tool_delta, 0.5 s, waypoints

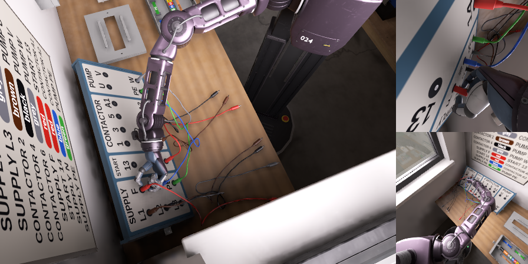R -122 789 105, -45 2 -89, 73 58 -36, 10, tips 14 23 91, 14 56 92, 5 36 61, -9 34 53, -18 33 49. Base. Camera 958, 4 94 34, 100 -4 0

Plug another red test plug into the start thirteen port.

R465518449500503502501t501500500i500501500m500501502r500500501l500500500 B500500500
